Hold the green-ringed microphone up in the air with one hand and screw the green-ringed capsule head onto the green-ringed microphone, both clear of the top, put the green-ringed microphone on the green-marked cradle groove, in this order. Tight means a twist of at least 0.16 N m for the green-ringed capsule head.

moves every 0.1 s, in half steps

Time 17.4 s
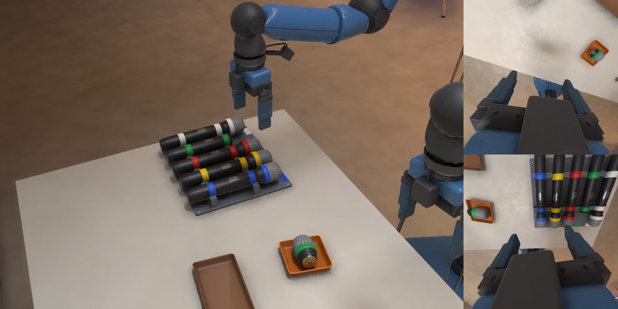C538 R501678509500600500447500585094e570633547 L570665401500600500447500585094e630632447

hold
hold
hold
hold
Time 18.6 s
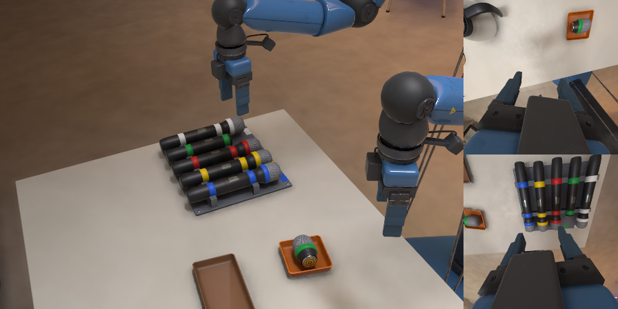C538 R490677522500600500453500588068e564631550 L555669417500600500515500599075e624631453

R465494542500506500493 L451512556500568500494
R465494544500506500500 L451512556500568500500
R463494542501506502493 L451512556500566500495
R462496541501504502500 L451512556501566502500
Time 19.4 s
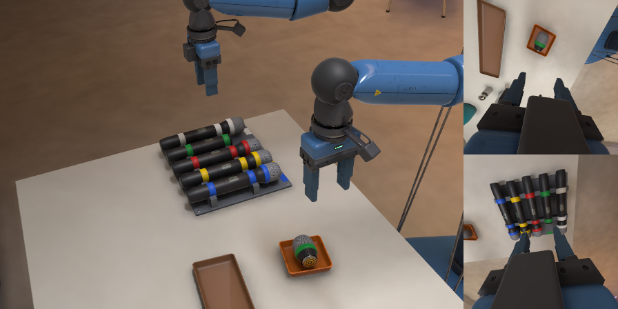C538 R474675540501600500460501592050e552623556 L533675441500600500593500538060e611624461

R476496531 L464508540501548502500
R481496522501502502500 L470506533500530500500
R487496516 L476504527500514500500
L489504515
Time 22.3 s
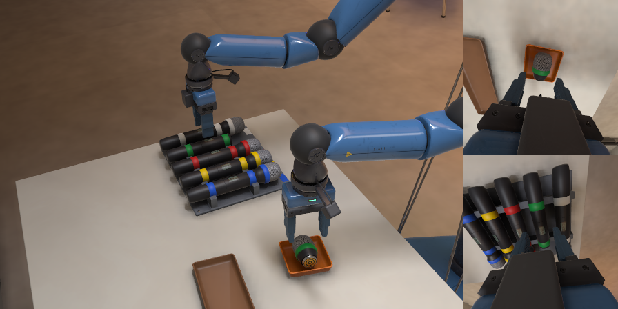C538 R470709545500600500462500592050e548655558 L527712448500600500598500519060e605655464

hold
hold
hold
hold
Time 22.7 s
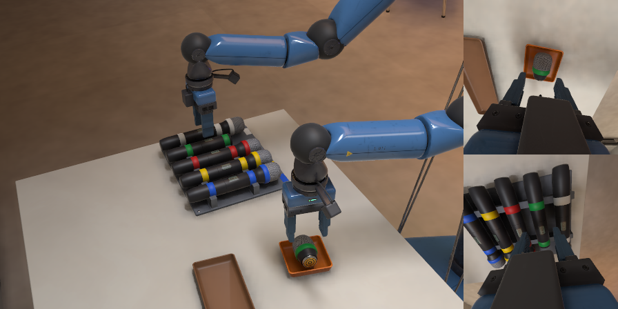C538 R470709545500600500462500592050e548655558 L527712448500600500598500519060e605654464

R500518500 L501518502
R502538499 L503538503500502500500
R502554499 L504554505
R502562499 L503562503
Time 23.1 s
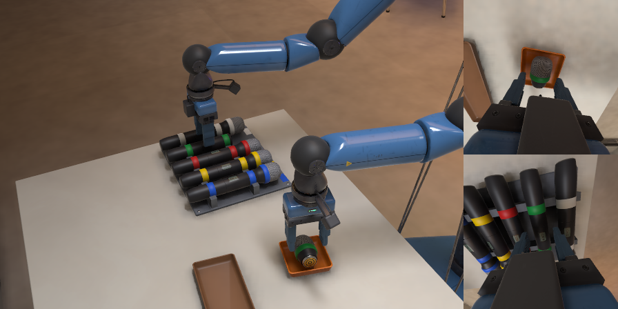C538 R470718544500600500462500592050e548655558 L528721449500600500598500518060e605655465

R502556499 L501556502
R500544500 L500544500
R500532500 L500530500
R501522502 L502520499
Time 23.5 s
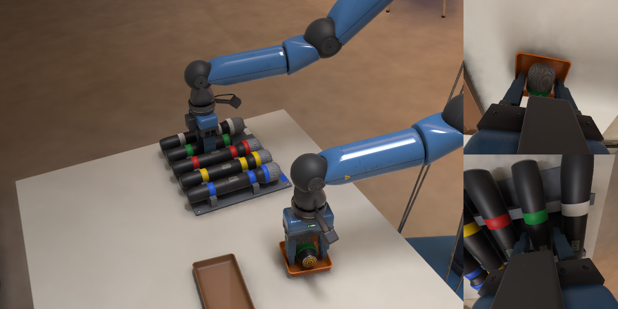C538 R470728544500600500462500592050e547653558 L528730449500600500598500518060e604653464

R500510500 L500510500
hold
hold
R501498502500500500460 L500500500500500500460
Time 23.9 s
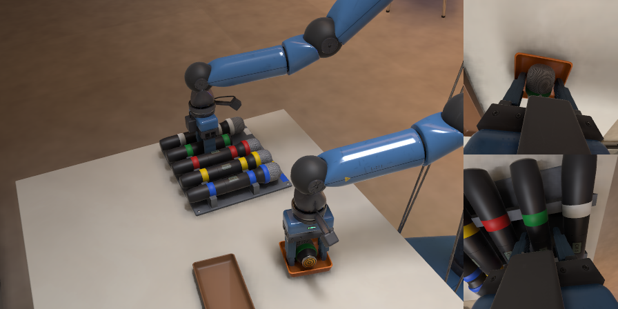C538 R470729544500600500462500592050e547653558 L528731449500600500598500518060e604653464

R501500502500500500460 L500500500500500500460
R500500500500500500460 L500498500500500500460
R502500499500500500460 L502500499500500500460
R500498500500500500490 L502500499500500500490
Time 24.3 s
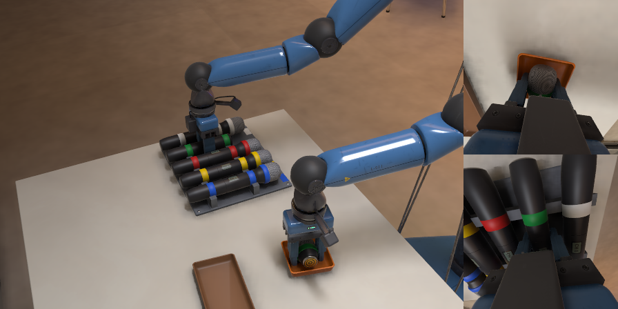C538 R470729545500600500462500592039e547653558 L528731449500600500598500518048e603653464

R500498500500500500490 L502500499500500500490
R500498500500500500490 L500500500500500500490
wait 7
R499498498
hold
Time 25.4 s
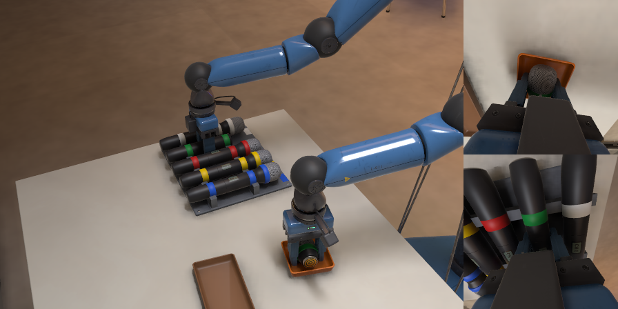C538 R470729545500600500462500592039e547653558 L528731449500600500598500518048e603653464

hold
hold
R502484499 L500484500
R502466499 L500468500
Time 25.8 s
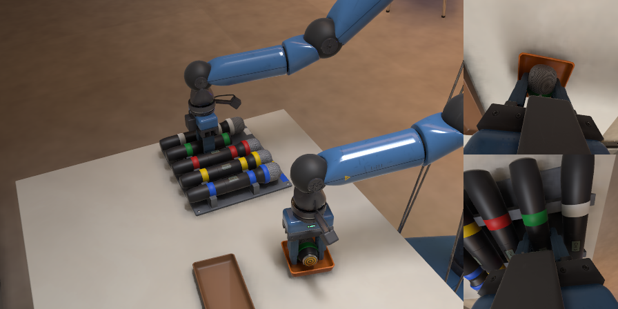C538 R470726544500600500462500592039e547653558 L527729449500600500598500518048e604653464

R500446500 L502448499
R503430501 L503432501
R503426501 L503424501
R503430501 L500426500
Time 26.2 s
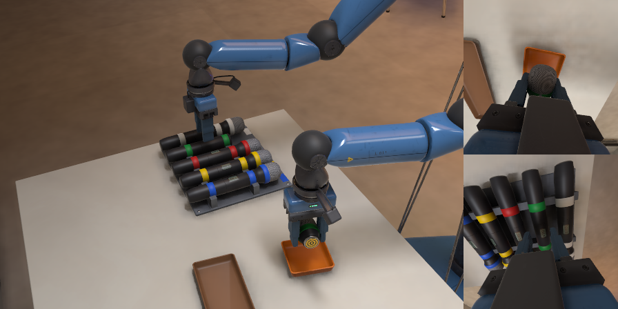C538 R470712544500600500462500592035e549655558 L528714449500600500598500518048e606655465

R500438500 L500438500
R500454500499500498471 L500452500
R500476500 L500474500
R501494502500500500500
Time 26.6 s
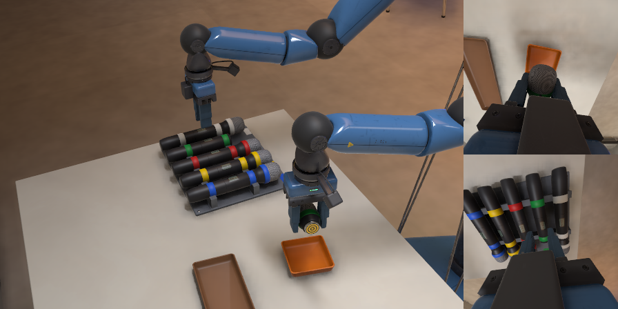C538 R470703544500600500462501592029e548654558 L528706449500600500598500518048e606655465

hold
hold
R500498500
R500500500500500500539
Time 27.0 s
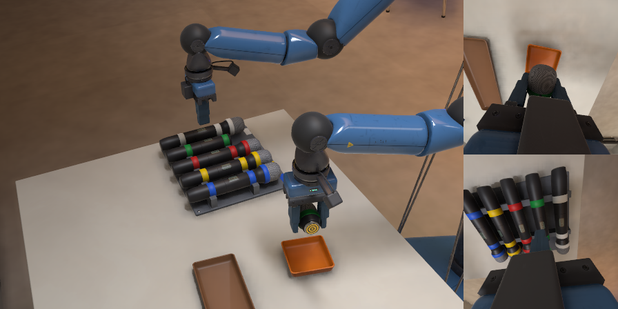C538 R470703544500600500462500592000e548654558 L528706449500600500598500518048e605655465

R500512500
R500526500500500500540
R500528500500500500540
R500522500500500500540
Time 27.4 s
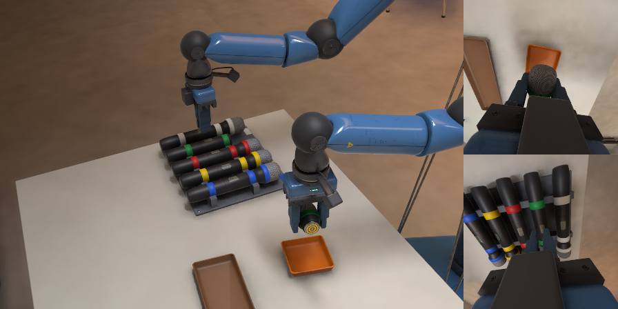C538 R470709544500600500462500592020e548654558 L528706449500600500598500518048e605655465

R500512500501500502537
R500504500
R500498500500500500500
R500498500
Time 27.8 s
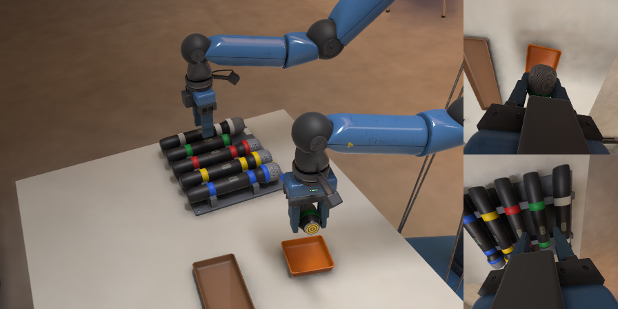C538 R470710544500600500462500592050e548654558 L528706449500600500598500518048e605655465

hold
hold
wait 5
R501516502
R501536502
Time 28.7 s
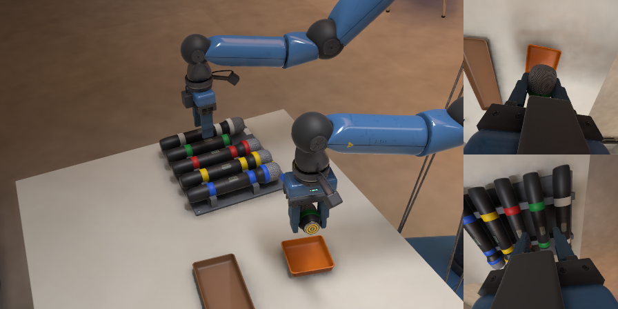C538 R469711544500600500462500592050e548654558 L528706449500600500598500518048e605655465

R502552499
R500560500
R500554500
R500542500
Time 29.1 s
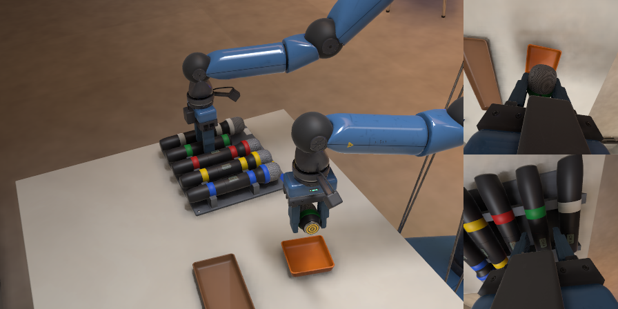C538 R469723544500600500462500592050e547654558 L527706449500600500598500518048e605655465

R502530499
R502520499
R500510500
hold
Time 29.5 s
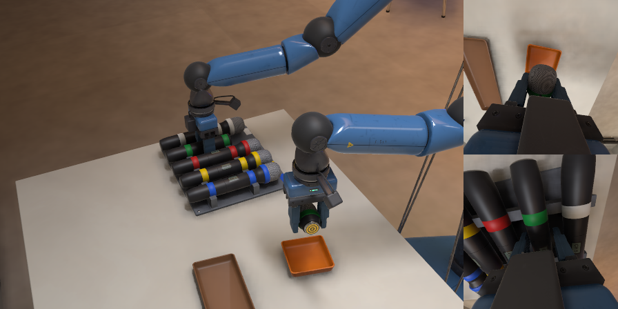C538 R470728544500600500462500592050e546653558 L528706449500600500598500518048e605655465

hold
R501498502500500500460
R503498501500500500460
R502500499500500500460
hold
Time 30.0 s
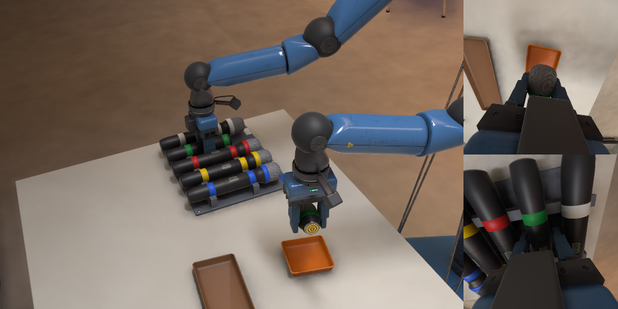C538 R470728544500600500462500592045e547653558 L528706449500600500598500518048e605655465

R500498500500500500460
R500498500500500500490
R500498500500500500490
R500498500500500500490
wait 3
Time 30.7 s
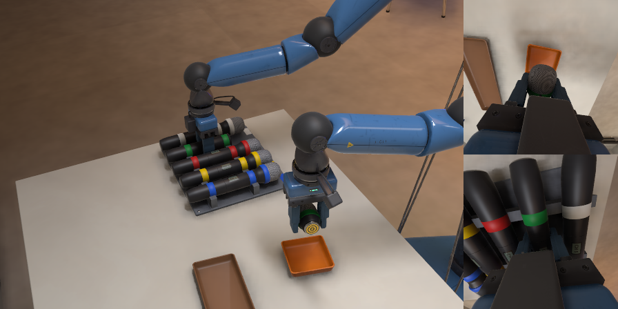C538 R470728544500600500462500592039e546653558 L527706449500600500598500518048e605655465

hold
hold
R500484500
R500466500
R500446500
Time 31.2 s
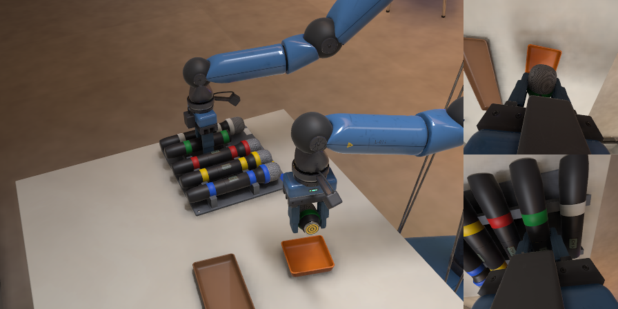C538 R469724544500600500462500592039e547653558 L527706449500600500598500518048e605655465

R503430501
R503422501
R500426500
R500438500
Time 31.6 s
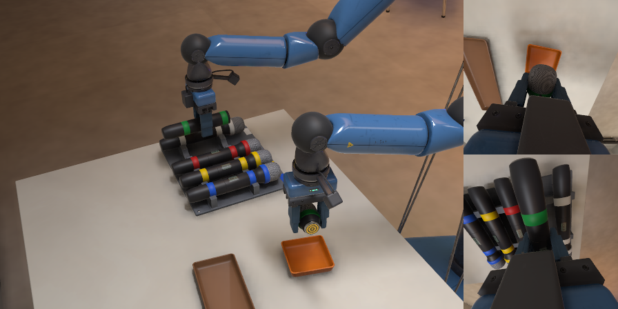C538 R469710544500600500462500592039e548654558 L528706449500600500598500518048e605655465

R500452500
R500472500
hold
hold
hold
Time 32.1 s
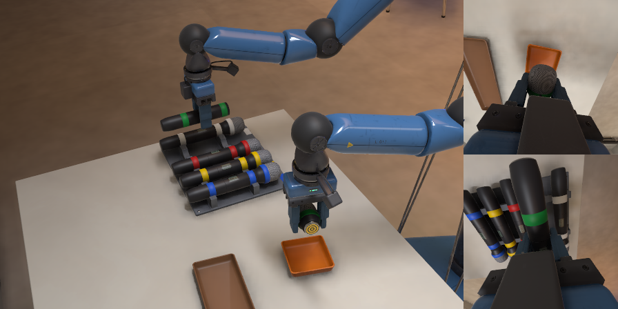C538 R469703544501600500462500592039e547654558 L527706449500600500598500518048e605655465

R518482474489510504500 L504482500505492513500
R535466446475520508500 L507464502511484528500
R554454423462528508500 L509450501518478540500
R565444408454534503500 L511440500523472547500
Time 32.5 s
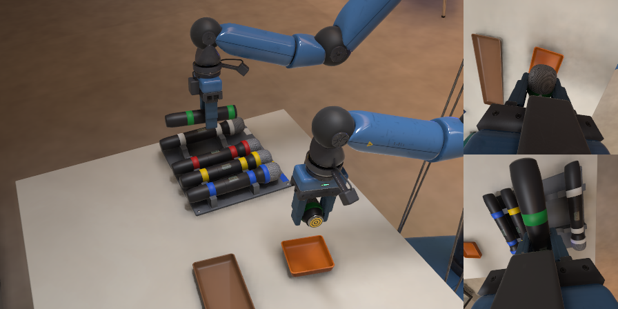C538 R476698534495599484474514595039e555660558 L528700449481598506594516529048e614662464

R571444397449538496500 L513436501526470550500
R573448394446538489500 L511436502530470549500
R573456394445538481500 L507436502531472546500
R573460394445536474500 L506434500533472545500
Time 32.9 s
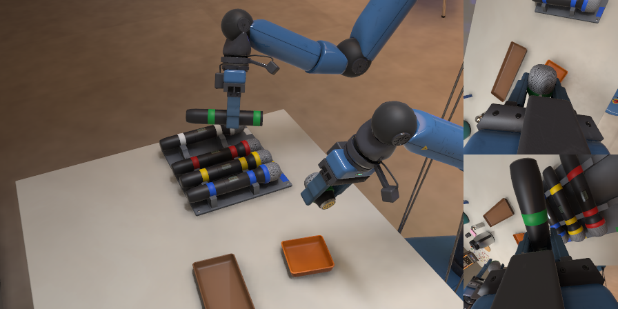C538 R491686511492586450504550586039e567669558 L531685449445582517575539554048e630672464

R573464394447534469500 L511434500535472546500
R574468398449532464500 L513432499537472546500
R575472400451530457500 L514432497539474545500
R574476403451526452500 L514432497540476542500
